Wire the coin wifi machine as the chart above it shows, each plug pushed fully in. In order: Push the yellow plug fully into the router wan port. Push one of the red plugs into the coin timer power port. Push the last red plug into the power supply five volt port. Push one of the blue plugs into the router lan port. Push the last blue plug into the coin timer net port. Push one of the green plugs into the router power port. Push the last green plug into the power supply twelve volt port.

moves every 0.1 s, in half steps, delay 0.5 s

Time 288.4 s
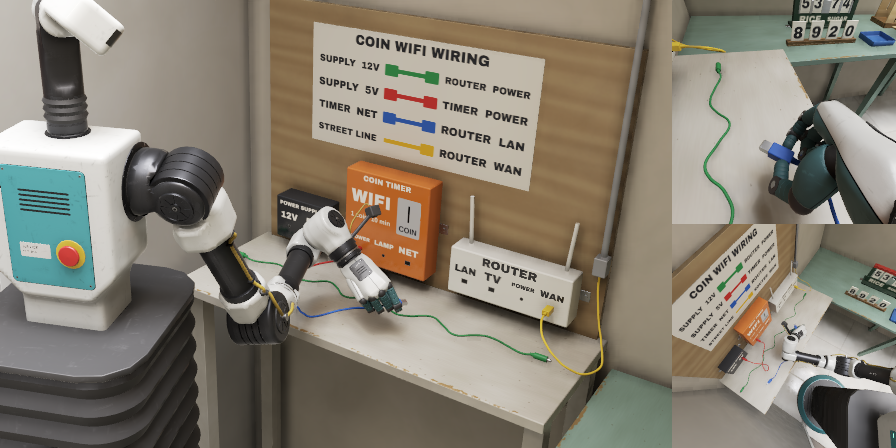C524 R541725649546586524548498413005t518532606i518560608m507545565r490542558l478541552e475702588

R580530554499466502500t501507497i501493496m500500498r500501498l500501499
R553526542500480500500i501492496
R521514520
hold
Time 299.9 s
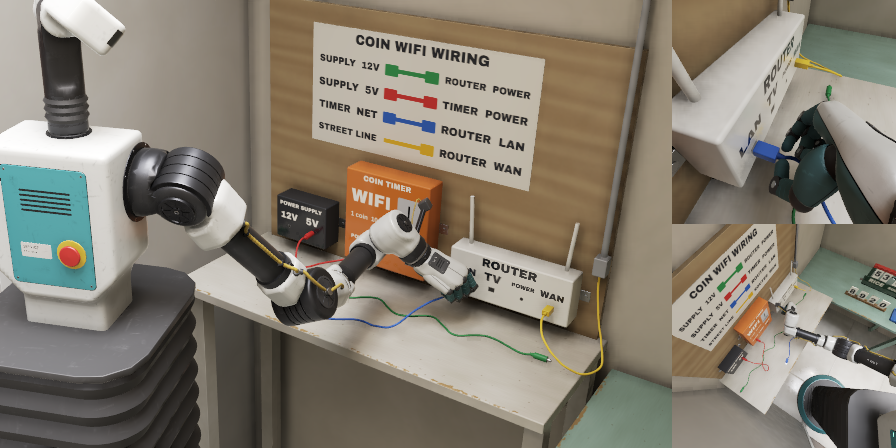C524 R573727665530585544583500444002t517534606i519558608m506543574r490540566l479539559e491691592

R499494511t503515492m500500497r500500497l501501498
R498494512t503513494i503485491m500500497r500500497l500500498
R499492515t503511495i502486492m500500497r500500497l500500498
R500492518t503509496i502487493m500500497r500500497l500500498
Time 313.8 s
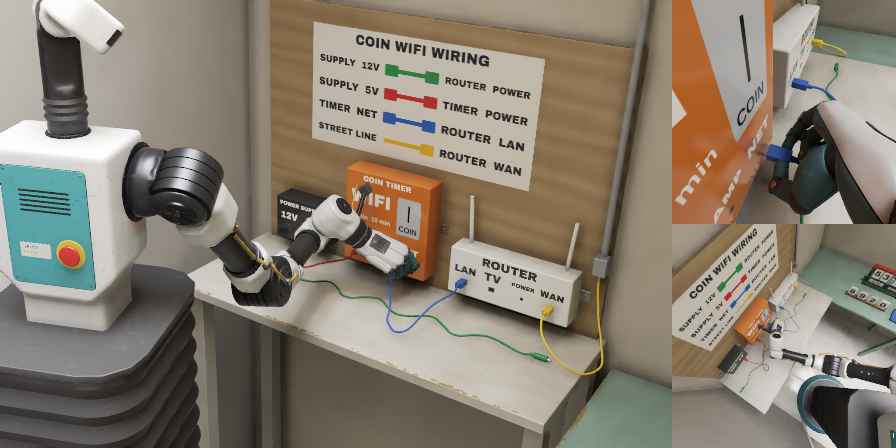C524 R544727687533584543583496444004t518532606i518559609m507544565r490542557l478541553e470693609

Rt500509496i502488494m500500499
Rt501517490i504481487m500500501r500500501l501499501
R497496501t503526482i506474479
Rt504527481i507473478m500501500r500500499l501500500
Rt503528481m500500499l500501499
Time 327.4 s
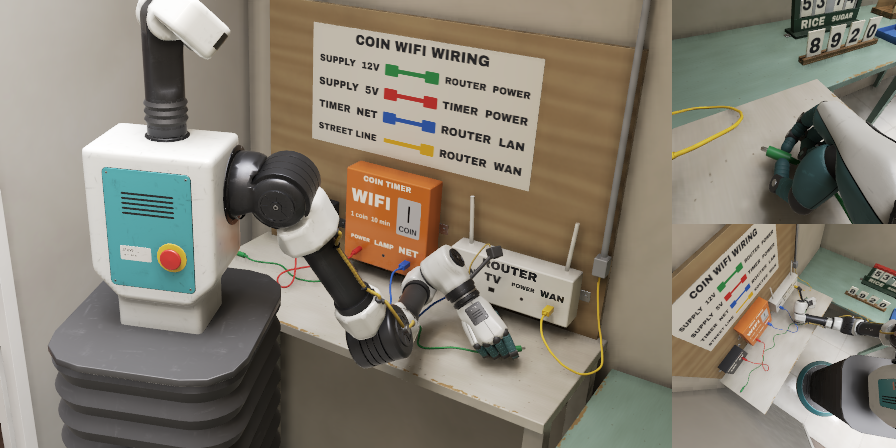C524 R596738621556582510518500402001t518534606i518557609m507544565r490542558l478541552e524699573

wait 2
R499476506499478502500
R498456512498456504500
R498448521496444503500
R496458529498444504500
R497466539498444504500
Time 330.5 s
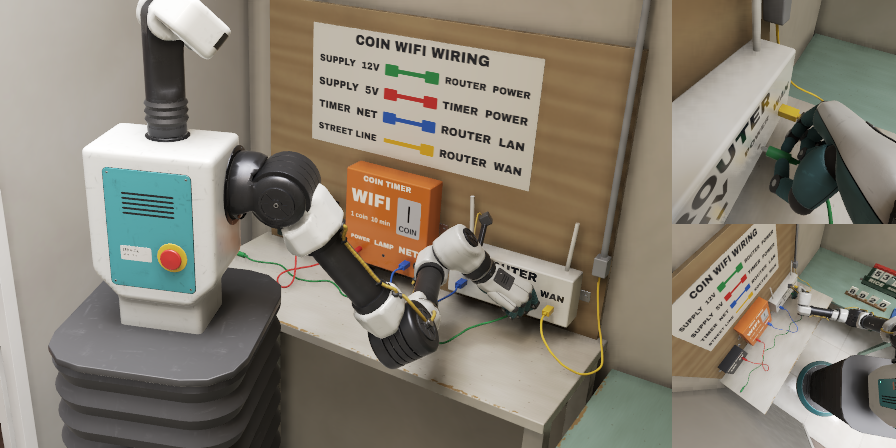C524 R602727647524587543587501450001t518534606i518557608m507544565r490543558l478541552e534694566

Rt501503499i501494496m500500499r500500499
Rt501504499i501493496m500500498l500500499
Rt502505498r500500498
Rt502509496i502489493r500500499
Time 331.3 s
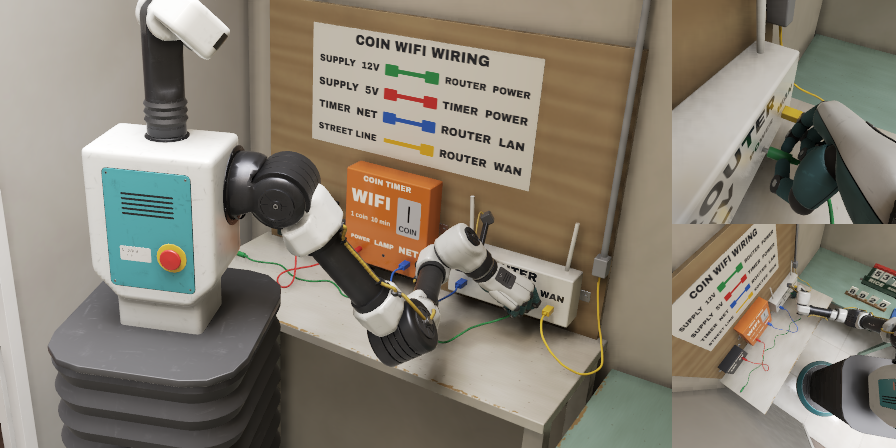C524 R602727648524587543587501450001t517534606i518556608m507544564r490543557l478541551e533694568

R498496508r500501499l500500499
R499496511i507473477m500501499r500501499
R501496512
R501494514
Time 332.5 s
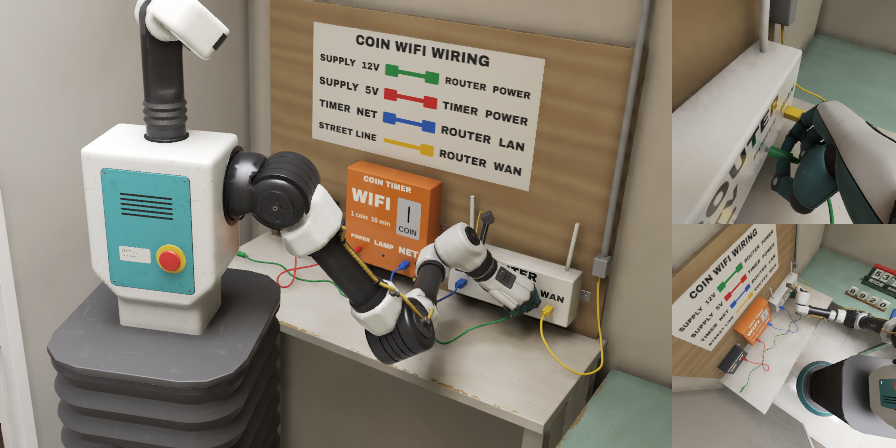C524 R603727649524587543586501450000t517536606i518557609m506545563r490543556l478542551e532694570

hold
hold
hold
R503494515
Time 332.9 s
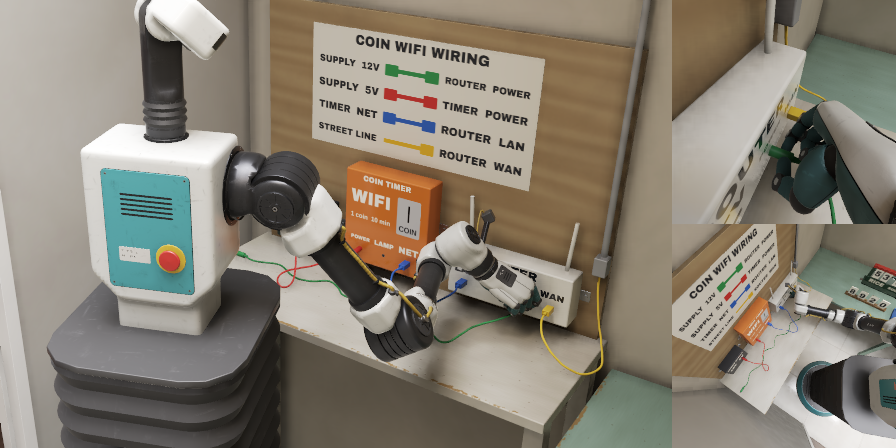C524 R603727650524587542586501449000t516536606i518558609m506545563r490543556l478542551e532694573

R501494507
R500496500
R498496495
R498496495
R497496496
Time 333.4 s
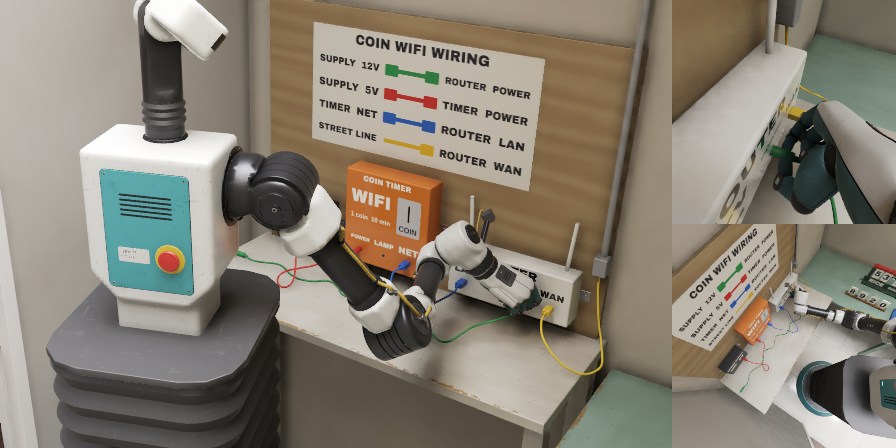C524 R603727651524587542586501449000t515537605i518558609m506545563r490543556l478542551e532694573

hold
hold
Rt502514491i503484490
R498496499t499500500i500499500
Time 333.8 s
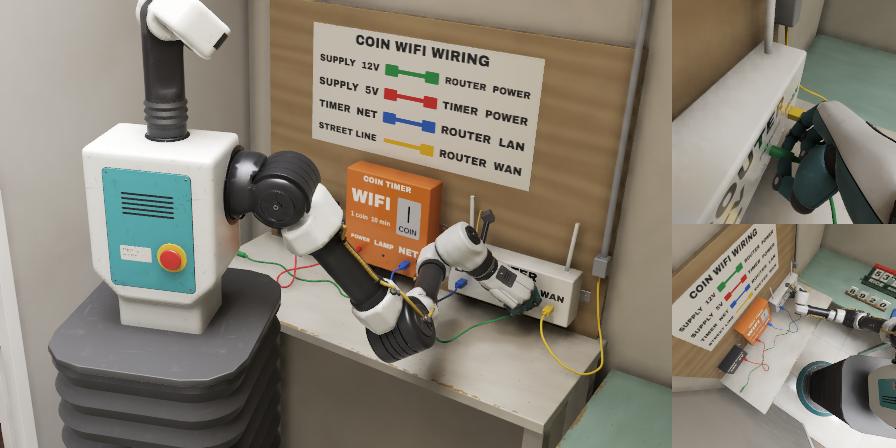C524 R603727650524587543587501450000t516537606i518558609m506545563r490543556l478542551e533694570

Rt499498500i499502500
R500496500t500496500i499505500
R499494497t500491500i499511499m500499503r500499502l500499501
R496486495t500487500i499512499m500499506r500498506l501497503
R492474494t500491500i499507499m500500506r500499504l501498505
R483462489t500497500m500500506r500497504l500499503
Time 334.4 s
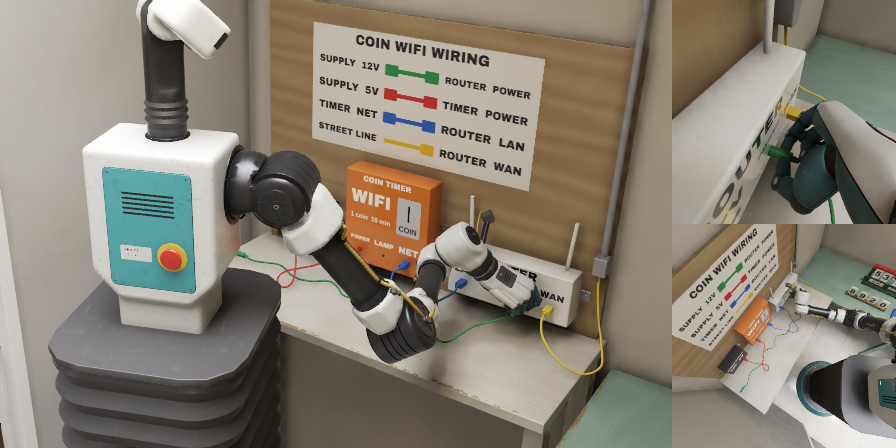C524 R603727650524587543587501450001t517535606i519558609m506545563r490543556l478542551e533694570

R455444483m500499505r500498504l500500502
R422432476t500501501m500499504l500500502
R391440483t500501500
R379456492r500501502l501500502
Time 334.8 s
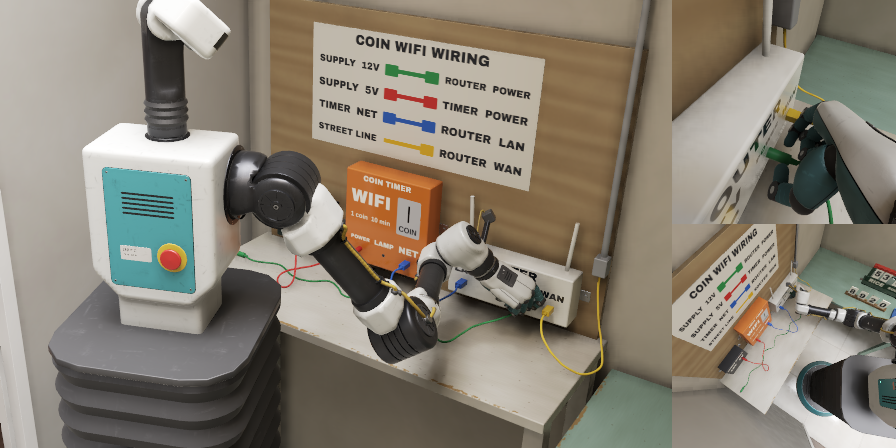C524 R603726649524587543587501450015t516526606i517568608m506544566r490542559l478540552e534694569

R376474504
R387484508l501500502
R426492506
Rl500500501
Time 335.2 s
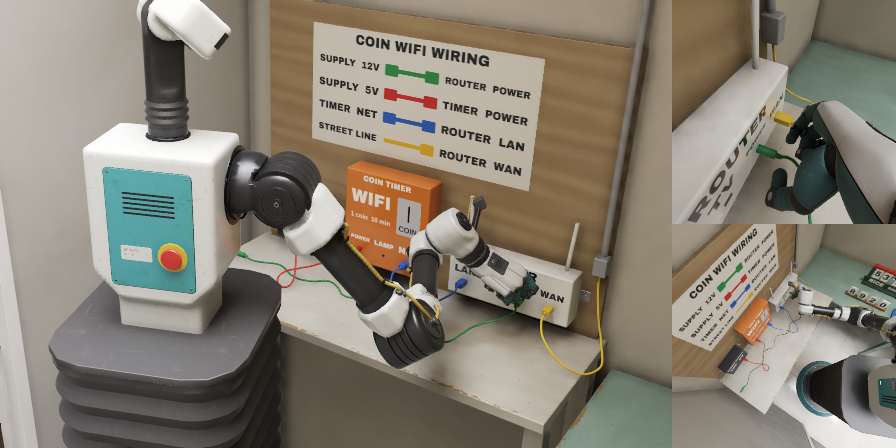C524 R595716646524587543587501450019t517523606i517571608m506544573r490539564l478539556e535692563

R497498501
hold
hold
hold
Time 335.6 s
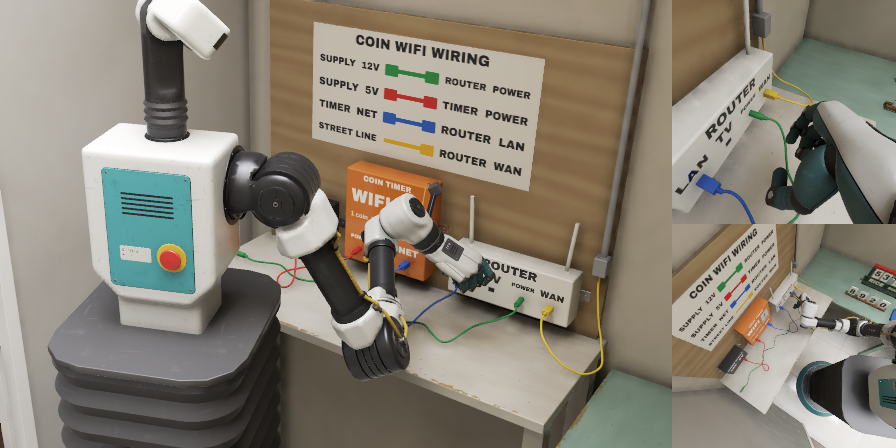C524 R569710646524587543587501450018t517524606i517571608m506544574r490540566l479539559e516704568

R495496502
R494496503
hold
hold
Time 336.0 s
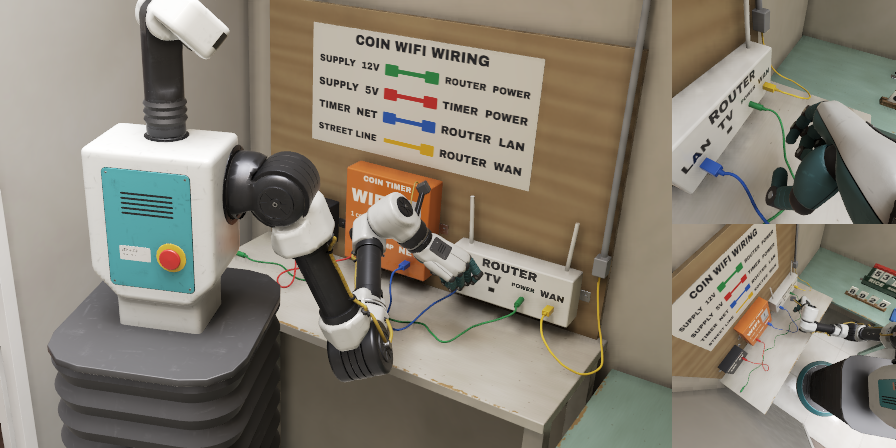C524 R568710646524587543587501450018t517524606i517571608m506544574r490540566l479539560e516704568

hold
B500501503
B500504513
B499509526
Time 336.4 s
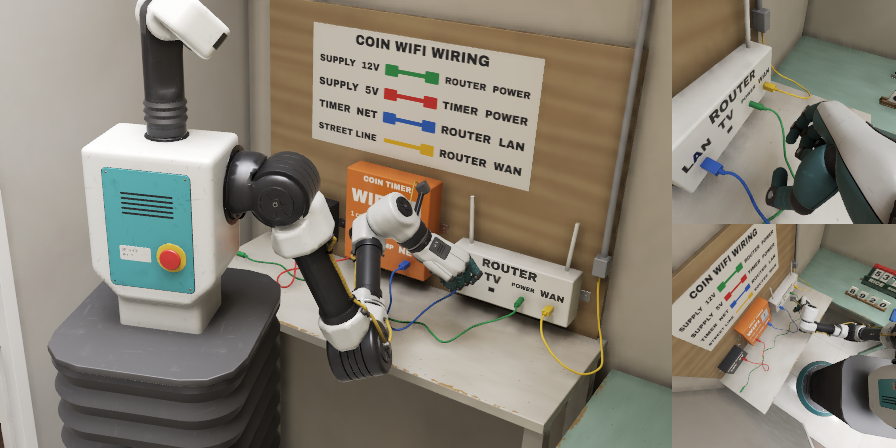C524 R568710646524587543587501450018t517524606i517571608m506544574r490540566l479539560e515704569

B499514540
B498519553
B498522563
B497524570
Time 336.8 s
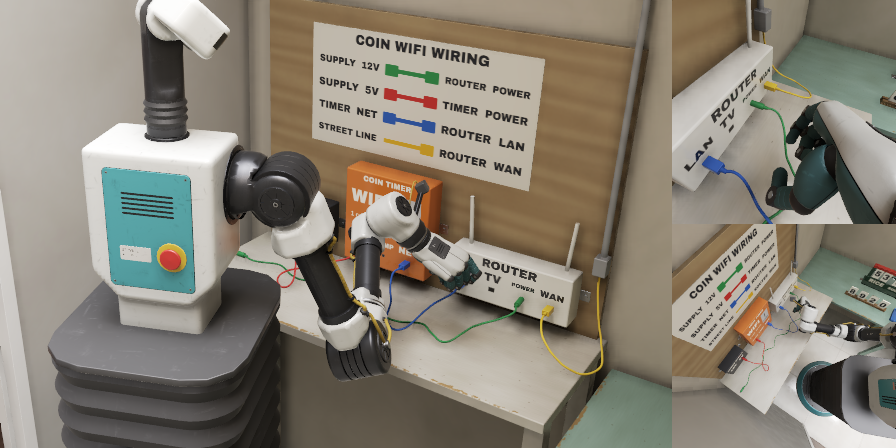C524 R567710648523587543587501452018t517524606i517571608m506544574r490540566l479539560e515704570

B497526575
B496527577
B496526577
B497525574
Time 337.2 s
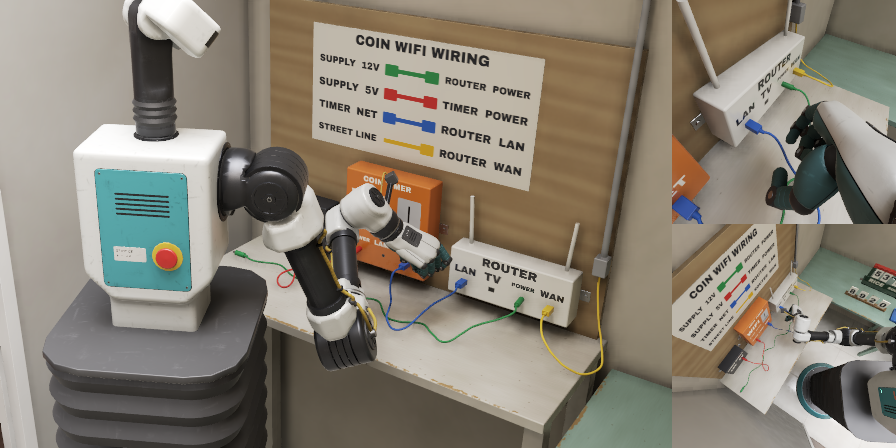C524 R546710666517587546594501465018t517524606i517571608m506544574r490540566l479539560e506704582

B498523567
B498520559
B498516549
B498512535
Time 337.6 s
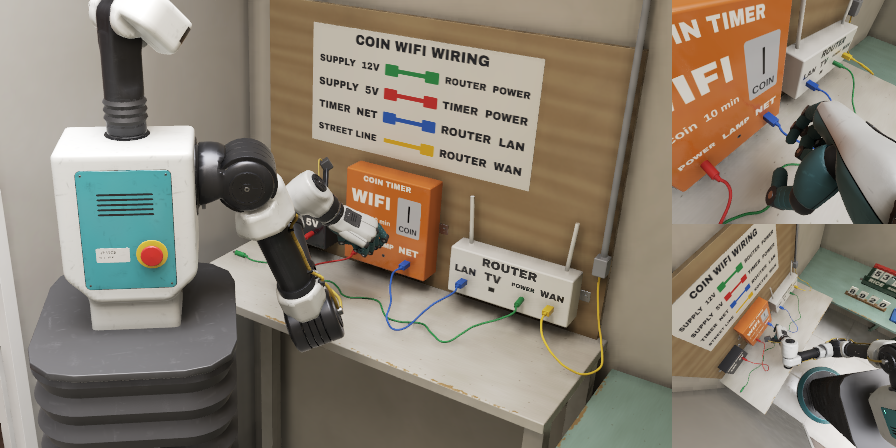C524 R511710688506587549599501486018t517524606i517571608m506544574r490540566l479539560e491704597

B499508521
hold
hold
hold
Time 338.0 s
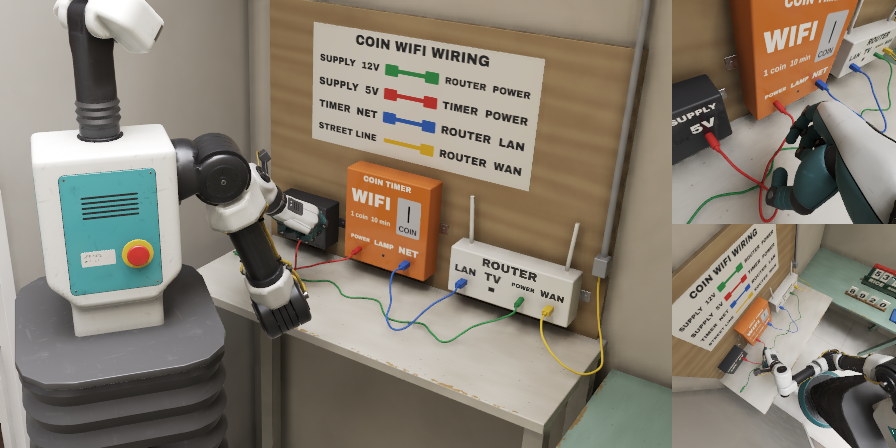C524 R480710699498587549600501504018t517524606i517571608m506544574r490540566l479539560e477704606

hold
hold
R479504520502474499500
R463514546503450501500
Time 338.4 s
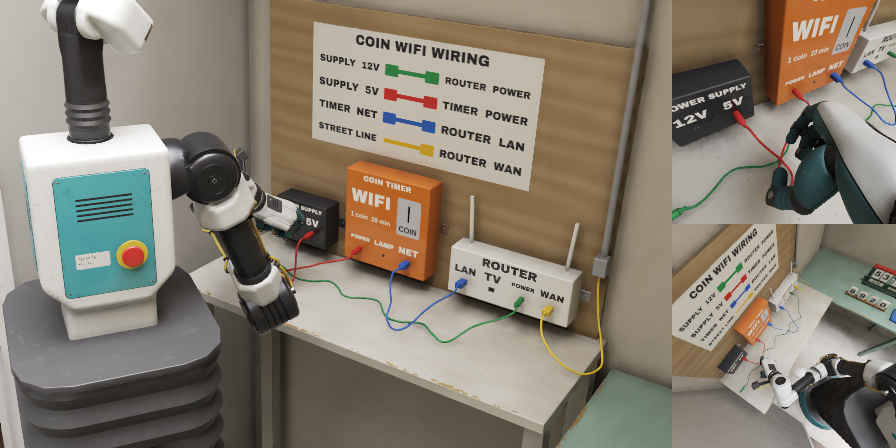C524 R474710701496587549600501507018t517524606i517571608m506544574r490540566l479539560e474704607

R447526571503438501500
R437536586503438501500
R429546592504440503500
R428554590505442502500
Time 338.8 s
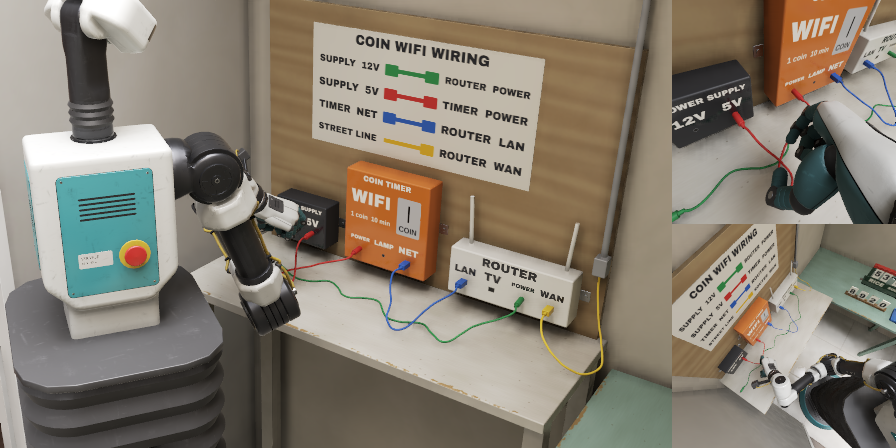C524 R473710702493587549599501513018t517524606i517571608m506544574r490540566l479539560e474704607

R433568583505442502500
R444578573504444500500
R464580551503456501500
R479572529503472501500
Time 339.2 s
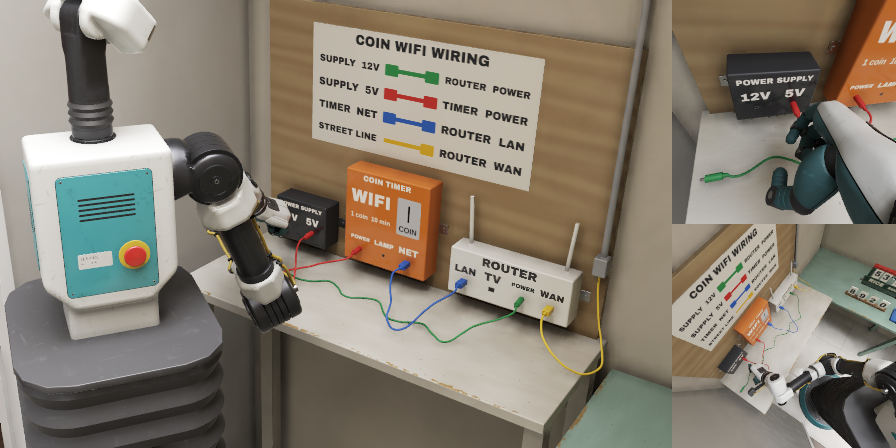C524 R460718718472586542585501553018t517524606i517571608m506544574r490540566l479539560e473703611

R489544510
R496516500503496501500
hold
hold
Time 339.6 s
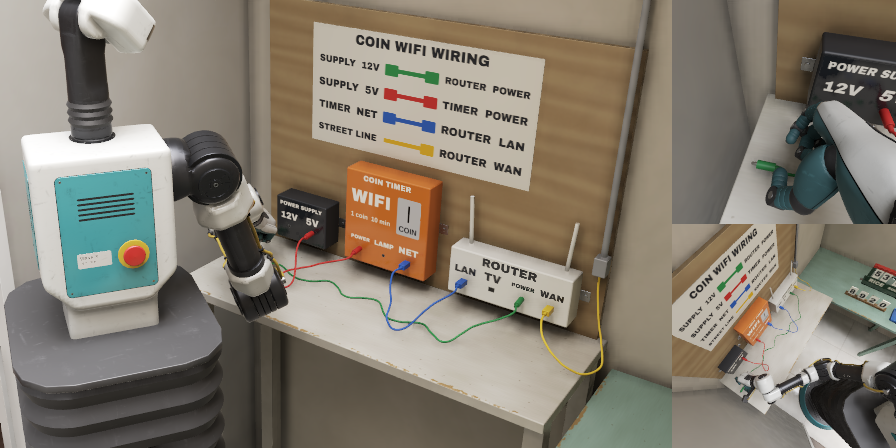C524 R449731731459585532563500578018t517524606i517571608m506544574r490540566l479539560e468703616

R499496498
hold
hold
R502498499
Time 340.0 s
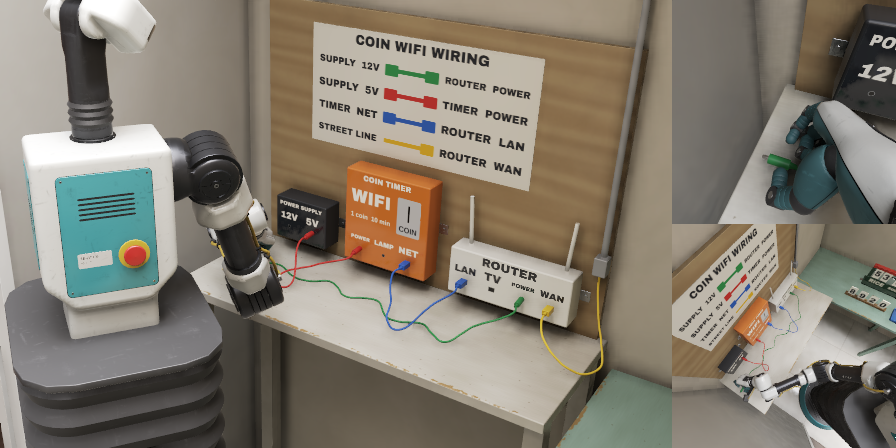C524 R448739734456585530556500583018t517524606i517571608m506544574r490540566l479539560e466702618

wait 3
R498502496
R497508495
R497514495
R498514496
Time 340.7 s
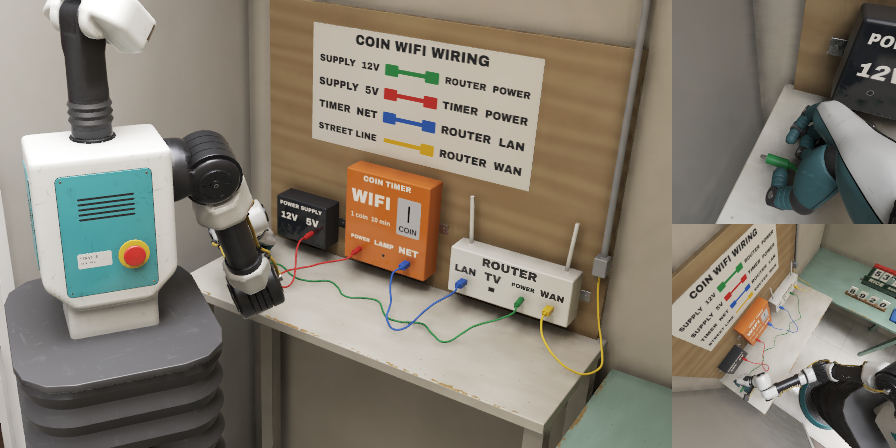C524 R448739734456585530556500583018t517524606i517571608m506544574r490540566l479539560e466702618

R499514498
R499510498
R499504498
hold
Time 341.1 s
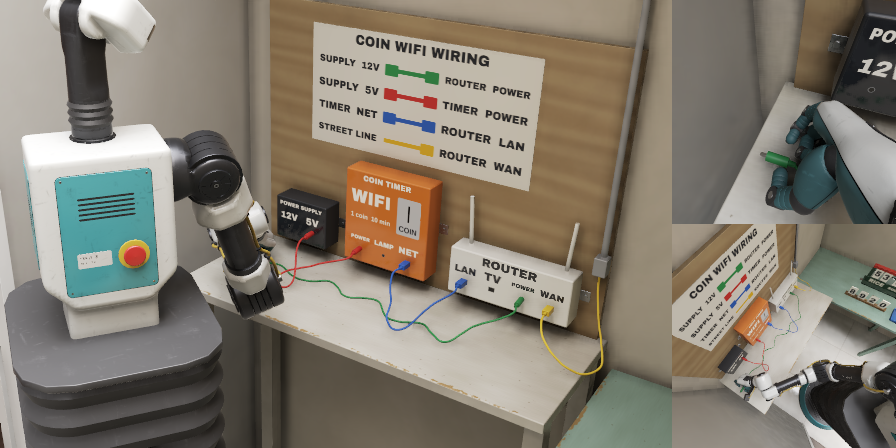C524 R448741733456585530556500583018t517524606i517571608m506544574r490540566l479539560e466702618

hold
hold
R499498498t501505500i501495500
R499500498
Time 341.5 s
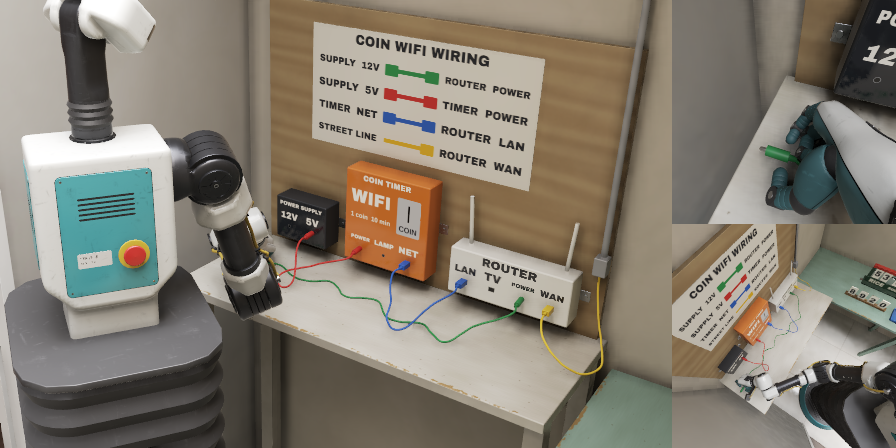C524 R448744733456585530556500583018t517524606i517571608m506544574r490540566l479539560e465703618

Ri501495500
Ri500495500
Ri500495500
Rt500502500i501495500
Rt500503500i501495500
Rt500504500i501495500
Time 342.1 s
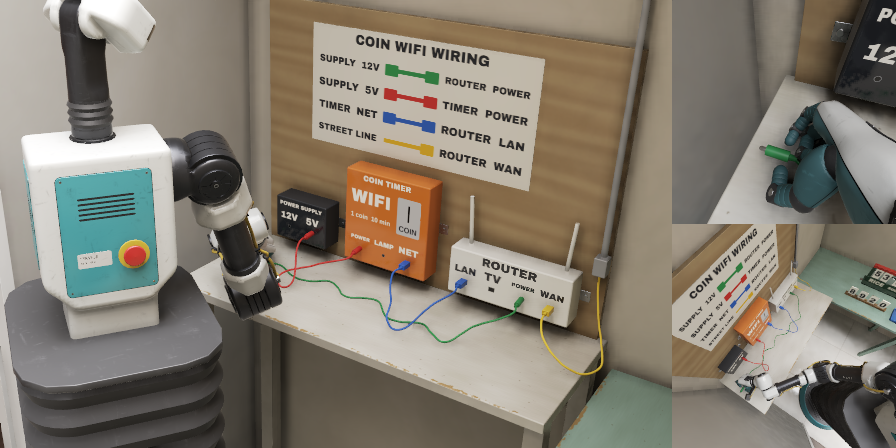C524 R448744733456585530556500583012t518528606i518566608m506544574r490540566l479539560e465703618

Rt499504500i500495500
R497496499i500495500
R497492499t500500499i500498499
R497488499t501503498i501496497m500500498r500500498l500501498
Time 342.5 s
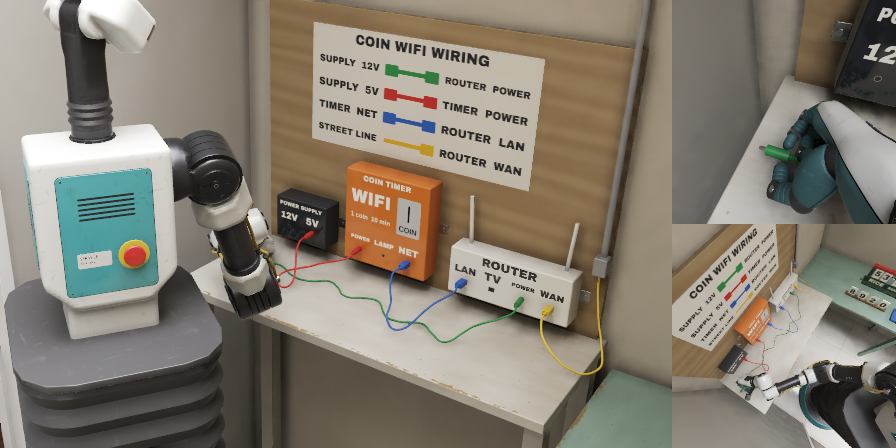C524 R448744733456585530556500583007t518530606i518561608m506543574r490540566l479539560e465703618

R499480498t501506497i501494496m500500497r500500497l501500497
R499472498t500503499i500497498m500500497r500500497l501500497
R498464496t499501499i500498498m500500497r500500497l501500498
R498462496m500500497r500500497l500500498
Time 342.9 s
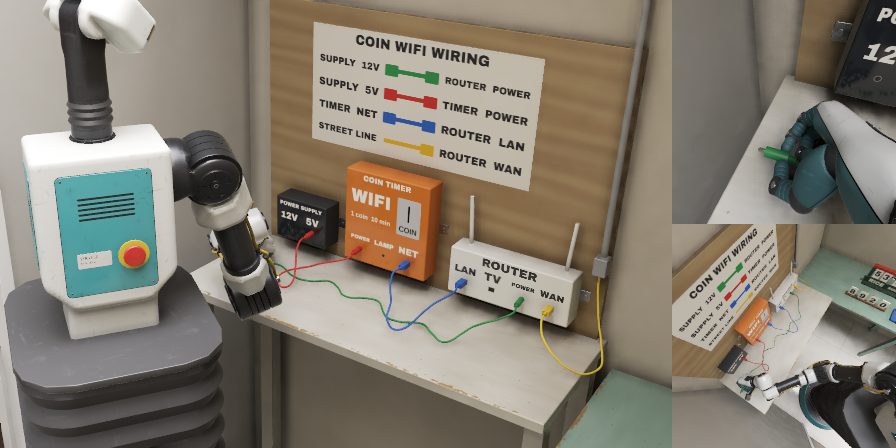C524 R448744733456585530556500583002t517532607i518557609m506543574r490540566l479539560e465703618

R499474498t500500499m500500497r500500497l500500498
Rm500500497r500500497l500501498
hold
Rt500502500i501496499m500501498r500501498l500501499
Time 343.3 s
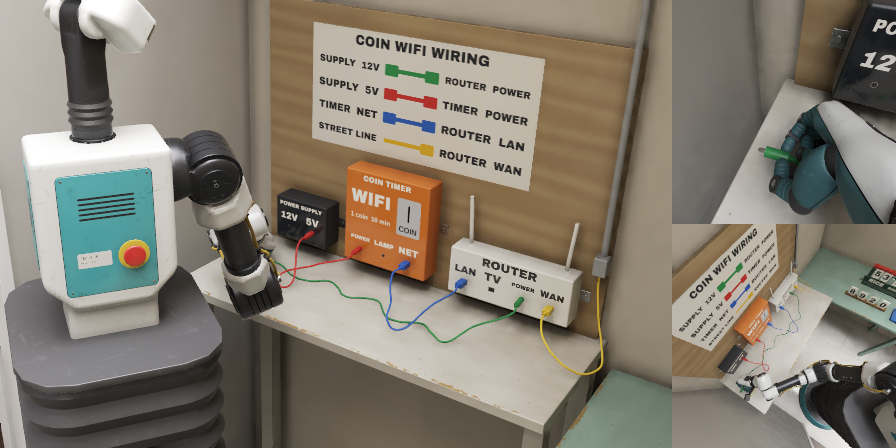C524 R448741733456585530556500583001t518534606i518557608m506544571r490540563l479539556e466702618

hold
R499488494498512501500
R499476489499534503500
R501470486500550504500
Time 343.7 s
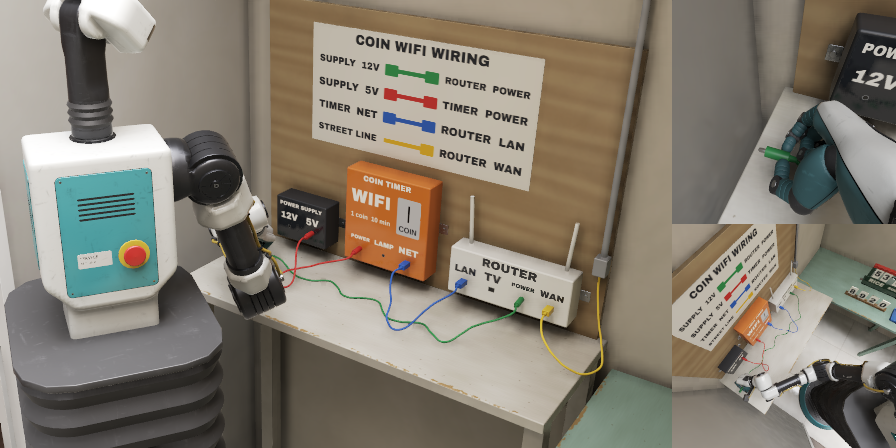C524 R448737733456585530556500583002t518533605i519557607m506544567r490540560l479540554e467702618

R505472484498554505500t500503498r500501499
R509476484498556505500i500495498m500500499l500501499
R512478485498556505500t500504498i500494497
R518482486497556504500t500504497i501493496m500500498r499501498l500501499
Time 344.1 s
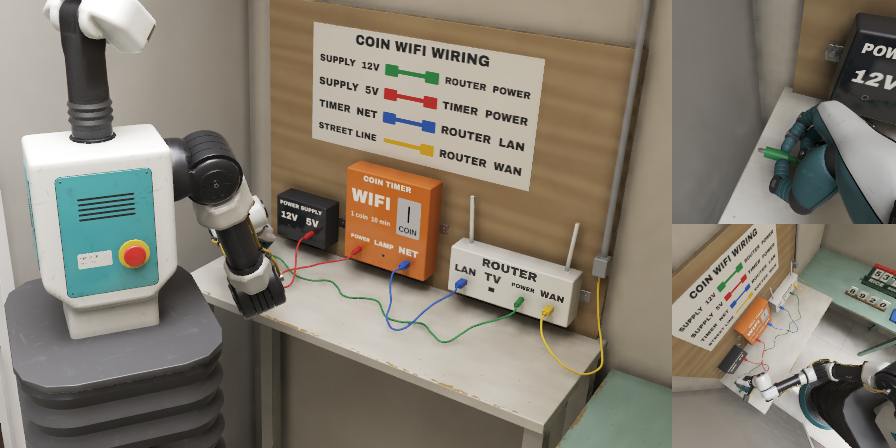C524 R448736733457585532560501580002t518533606i519557608m506545565r490541558l478541553e465703617

R520482487497554504500t501505497l500500499
R522484486497556504500t501506497i502492496
R523486488498556505500t500505497i501493496
R524488490498556505500i501493496
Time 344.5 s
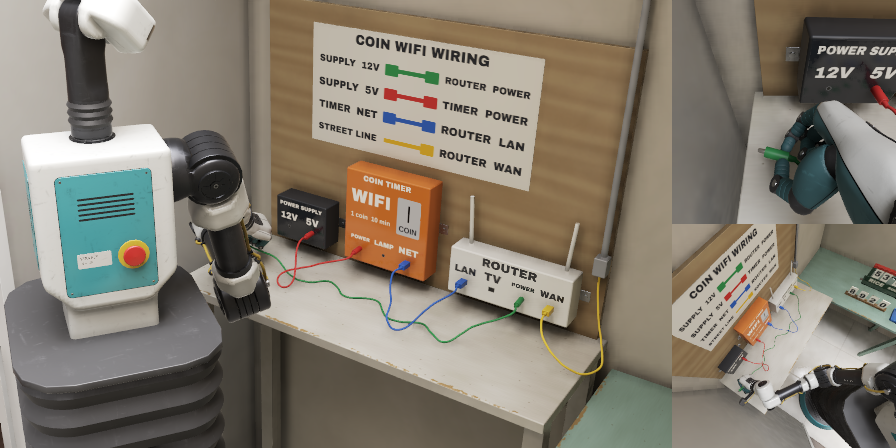C524 R450731730469583546586504551002t518534606i518557608m506545565r490542558l478541552e457704617

R526488493497556504500t500506497
R527490495497556504500t500505497
R529492498498554505500t500502499i501496498
R528494501498554505500t500501499i501497498
